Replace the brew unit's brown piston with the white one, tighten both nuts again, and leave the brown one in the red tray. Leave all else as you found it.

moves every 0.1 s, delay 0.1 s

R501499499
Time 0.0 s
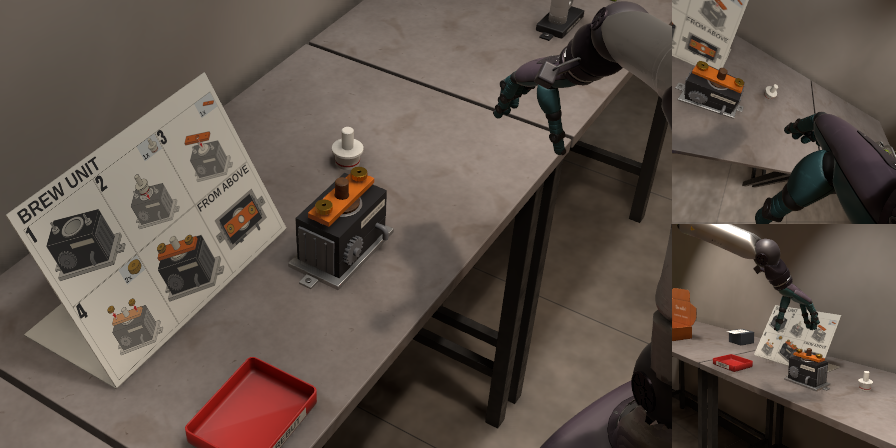C541 R570719554500600500439500579096t515488623i521606624m504606625r487607622l472604602e595637452

hold
Ri501500500r500489501l500498501
Ri502500500m501500500r500458494l502476507
Rm502500500r502437467l506446496
Rm502500500r503451448l507440468
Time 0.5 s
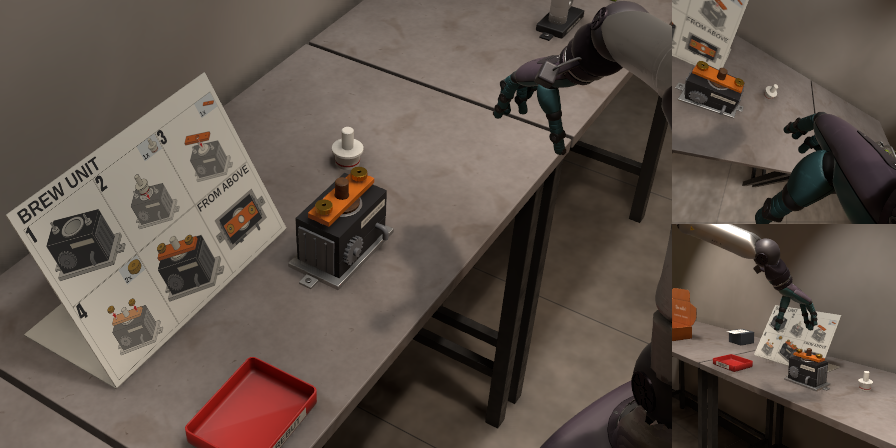C541 R570719554500600500439500579096t515488623i523605624m505606625r487575619l473587608e595637452

Ri501500500l505464455
Rl501491466
Rl500501485
Rr500501495
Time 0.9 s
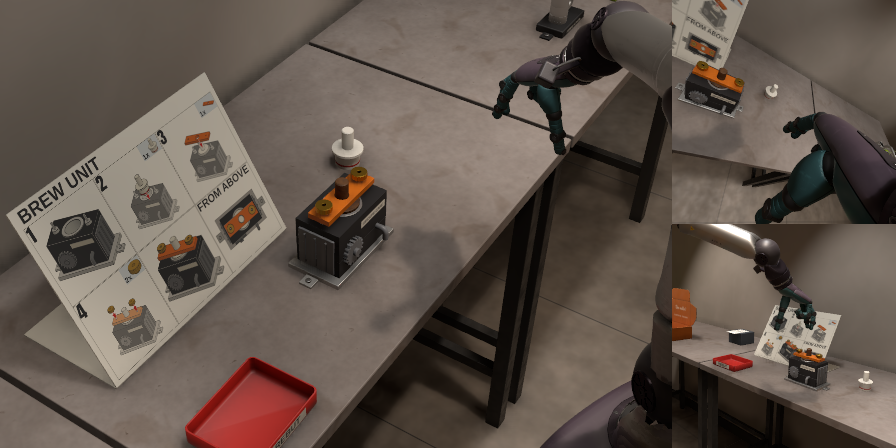C541 R570719554500600500439500579096t515488623i524605624m506606625r490539571l479538563e595637452

Rl500500497 B505499500
B518496500
B533492500
B542489500
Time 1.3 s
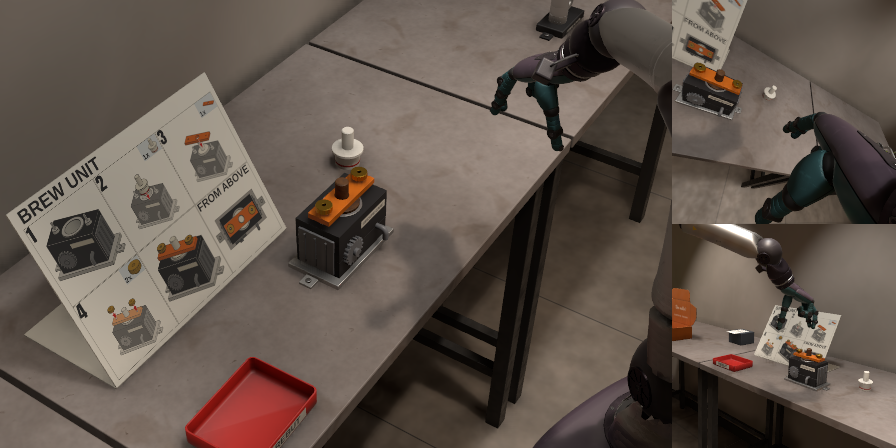C541 R569718557500600500439500579096t515488623i524605624m506606625r490540566l478539560e594637454

B542489500
B532492500
B515496500
hold
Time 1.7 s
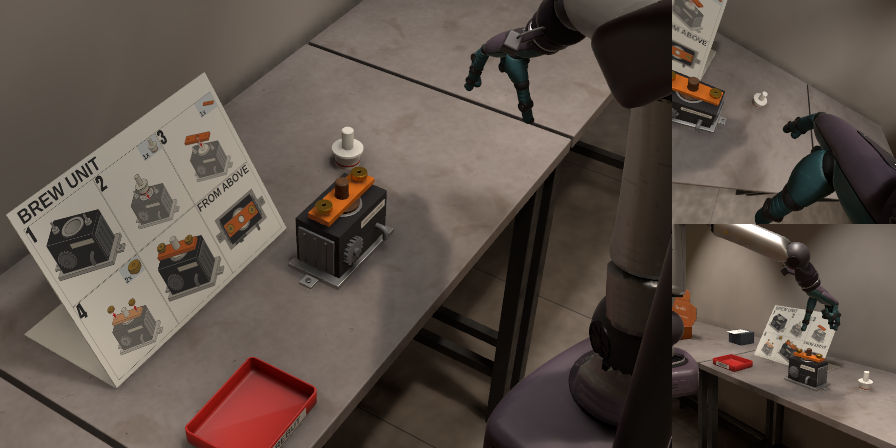C541 R561719575500600499439501579096t515488623i524605624m506606625r490540566l478539559e587637470

hold
hold
R498502503
hold
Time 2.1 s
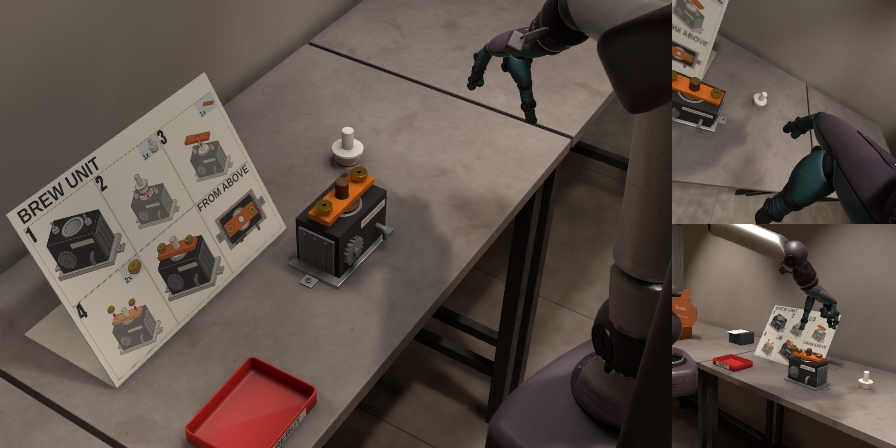C541 R562718573500600500439500579096t515488623i524605624m506606625r490540566l478539559e587637470

hold
hold
R489504500500502500500t500504501i500494501m500495500
R475509501500505500500t500512501i500485501m500488500
R457516502500509500500t500512501i500486501m500488500
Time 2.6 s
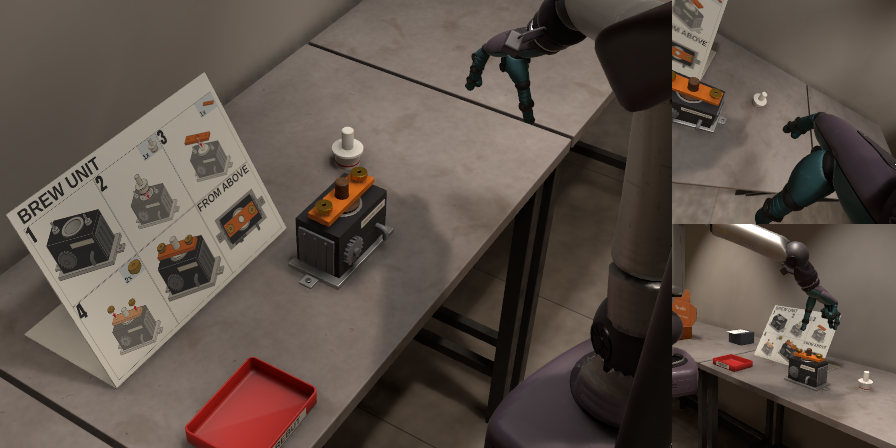C541 R561719574500600500440500580096t515489623i524603625m506605625r490540566l478539559e587638471

R446520503501512500500t500513500i500489500m500488500
R439523503501516500500t500512500i500489500m500488500
R437524503501518501500t500513500i500490500m500488500
R436524503501519501500t500513500i500489500m500488500
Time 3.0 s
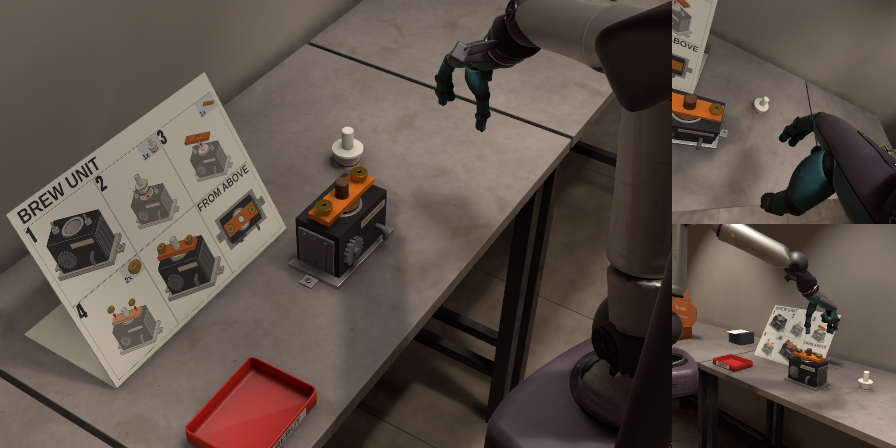C541 R546725575501600499450501587066t515506624i524585626m506588625r490540566l478539559e583638474

R436523503501519501500t500505500i500498500m500497500
R436523503501518500500t502524495i499487498m500488497r500500498l501501498
R439522503501516500500t500503500i500497500m500496500r499500500l501500500
R449518502501512500500t500507499i500494499m500494499r500501500
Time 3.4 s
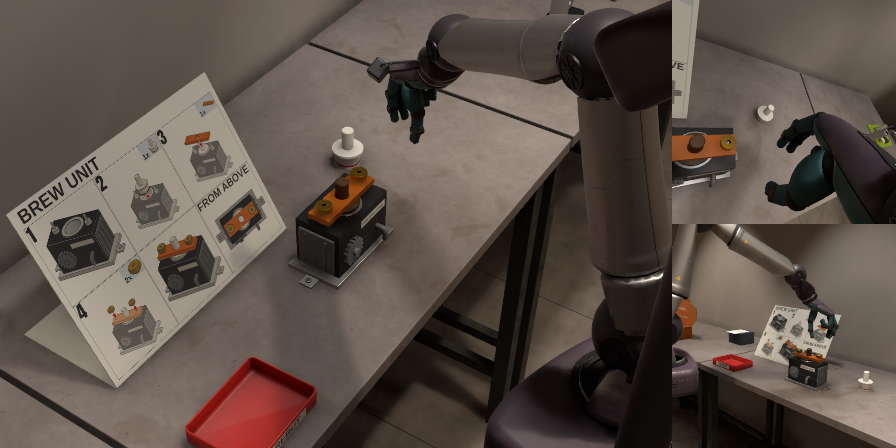C541 R525733576500600500469500595040t516521624i523575625m506577625r490540566l479539559e568642479

R462514502501508501500t499492502i501504501m500502502r500500501l500500501
R478508501i500503500m500501501
R491504500500502501500
hold
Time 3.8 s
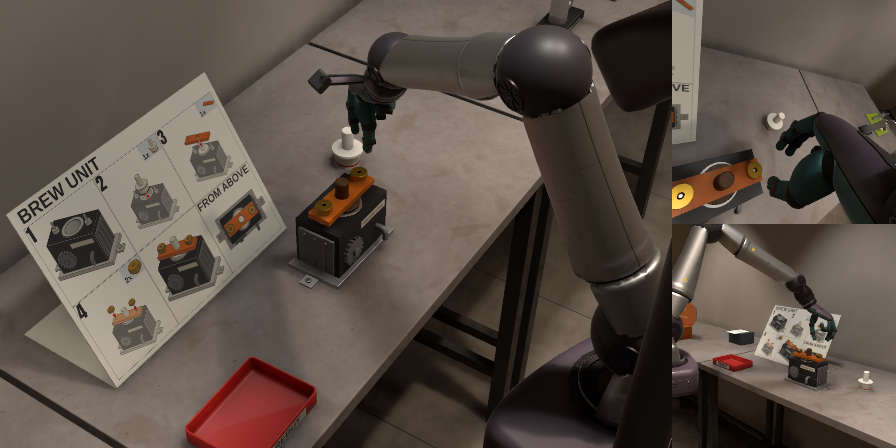C541 R510739577500600500480500598037t515522624i524574625m506574626r490540566l479539559e555647480

Rt500499500
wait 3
R502499500
R503498500
hold
hold
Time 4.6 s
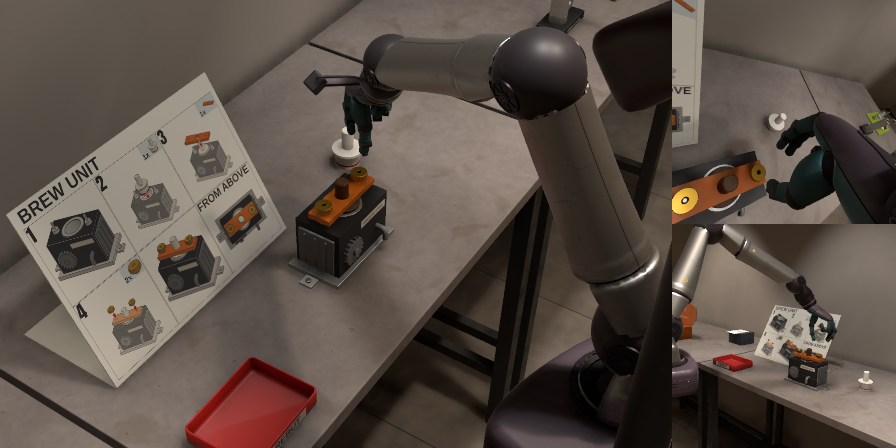C541 R509739577500600500481500598039t515520624i523574625m506574626r490540566l479539559e554648480

hold
hold
R502511499
R502523499
R502537499500501499500
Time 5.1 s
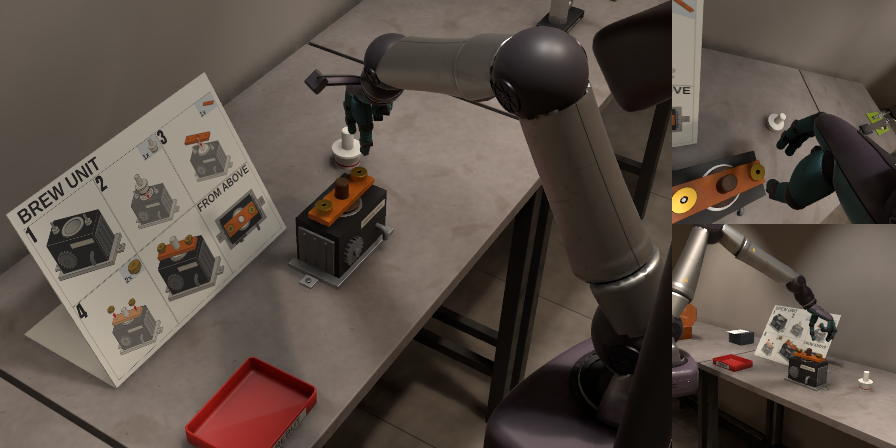C541 R509739577500600500481500598039t515520624i523574625m506574626r490540566l479539559e554648480

R502542499
R502537499
R502527499
R502515500
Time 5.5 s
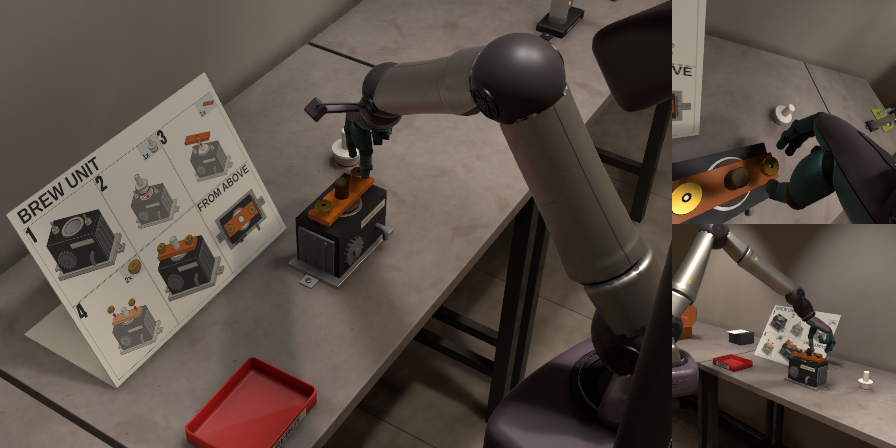C541 R510752577501600500481500598039t515520625i523574625m506574626r490540566l479539559e549651483

hold
hold
R501500499
hold
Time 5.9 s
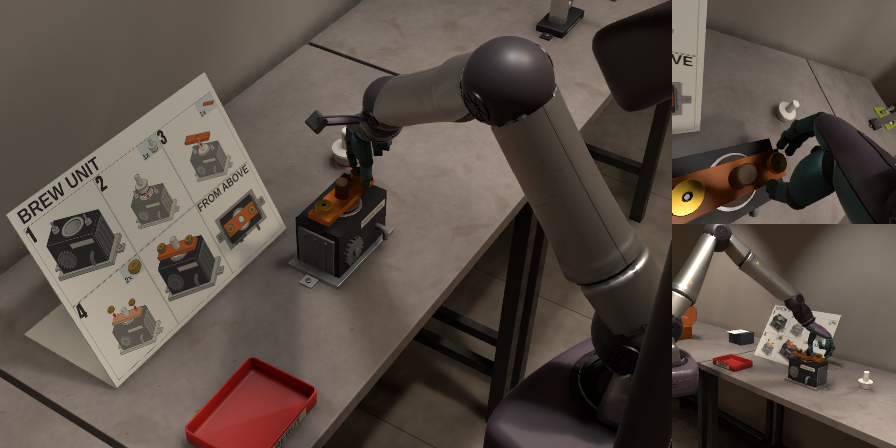C541 R510756577501600500481500598039t515520625i523574625m506574626r490540566l479539559e547653484

hold
R501499500500500501500t500512500i500489500m500488500
hold
Rt500511500i500489500m500494500
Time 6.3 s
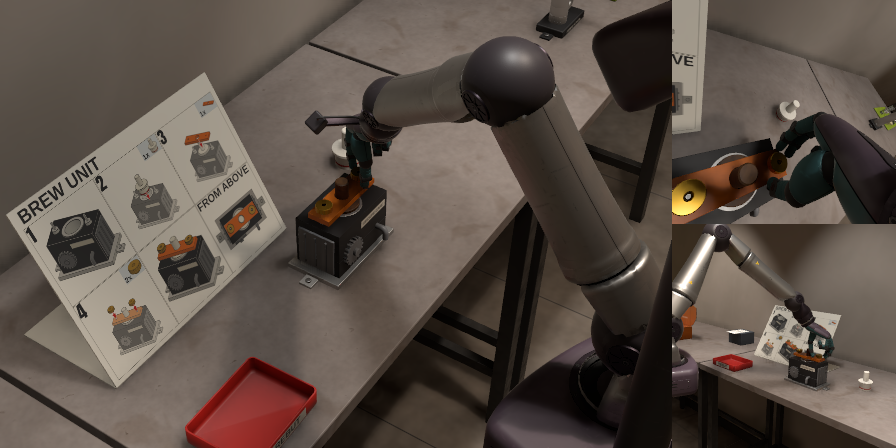C541 R510756577500600500481500598027t515526625i524568625m506567626r490540566l479539559e547653484

R501500500500499500500t500501500i500499500m500496500
Rt501507498i499497499m500496498r500500499
R501500499500498500500t502515495i499493498m500492497r500500497l500500497
R501501499500488500500t502518494i499491497m500492496l501500497
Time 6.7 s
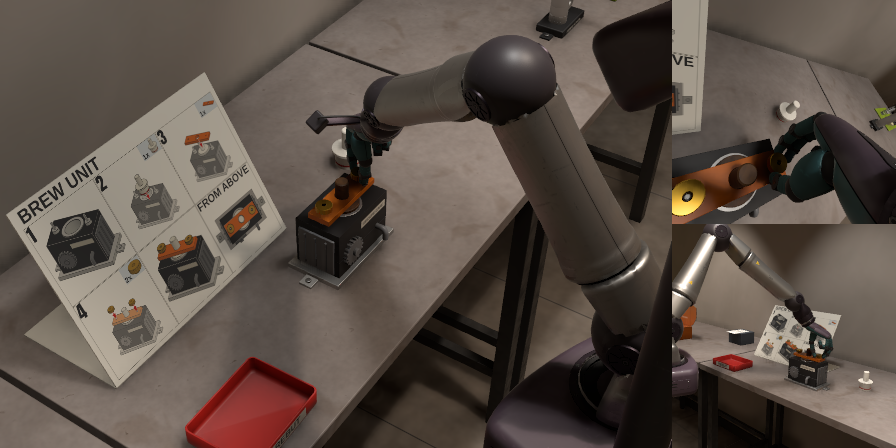C541 R510756577500600500481500598019t515530625i523565626m506562625r490540566l479539559e547653484

R500501500499475500500t502513496i499493498m500495498r500500497
R500500500499465500500t502513495i499492497m500494497r500500497l501501498e556491541
R500500500500459501500t501513496l501500498e564496546
R500499500500457501500t501516494i499490497m500494497r500500497l500500498
